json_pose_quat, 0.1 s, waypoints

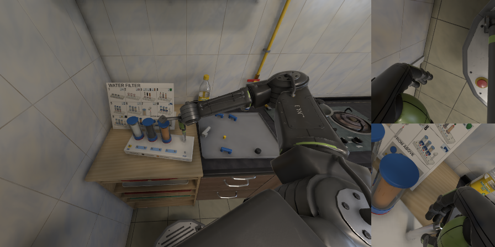R 495 -207 967, -1 -1 -100, 97 -26 -1, 23, tips 15 29 124, 24 66 125, 7 68 126, -10 41 61, -22 40 55. L 28 257 493, -76 -24 -61, -39 -59 71, 96, tips 15 12 123, 21 -106 124, 4 -106 125, -13 -107 122, -28 -104 102. Base. Head -25 45. Camera 96 -35 1450, 64 -30 -71, -42 -91 0
{"right": {"position": [0.495, -0.207, 0.967], "rotation": [0.001, 0.794, 0.608, -0.009], "gripper": 0.023, "thumb": [0.015, 0.029, 0.124], "index": [0.024, 0.066, 0.125], "middle": [0.007, 0.068, 0.126], "ring": [-0.010, 0.041, 0.061], "little": [-0.022, 0.040, 0.055]}, "left": {"position": [0.028, 0.257, 0.493], "rotation": [0.288, 0.825, -0.352, -0.337], "gripper": 0.096, "thumb": [0.015, 0.012, 0.123], "index": [0.021, -0.106, 0.124], "middle": [0.004, -0.106, 0.125], "ring": [-0.013, -0.107, 0.122], "little": [-0.028, -0.104, 0.102]}, "base": [0.000, 0.000, 0.000], "head": [-0.436, 0.785]}

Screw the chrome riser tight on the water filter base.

{"right": {"position": [0.494, -0.208, 0.967], "rotation": [-0.003, 0.579, 0.815, -0.008], "gripper": 0.022, "thumb": [0.016, 0.028, 0.123], "index": [0.024, 0.065, 0.125], "middle": [0.007, 0.066, 0.126], "ring": [-0.010, 0.039, 0.065], "little": [-0.021, 0.039, 0.059]}, "left": {"position": [0.028, 0.257, 0.492], "rotation": [0.289, 0.824, -0.352, -0.337]}, "head": [-0.434, 0.785]}
